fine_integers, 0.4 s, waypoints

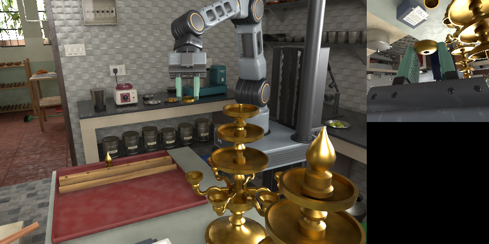R 457 284 373, 21 44 -87, -90 43 -1, 32. Base. Camera 727 946 528, -34 -89 -31, -93 37 -3
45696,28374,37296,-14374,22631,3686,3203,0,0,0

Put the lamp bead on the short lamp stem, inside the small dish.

38274,39015,41467,-17451,20666,4543,0,-6,1,1
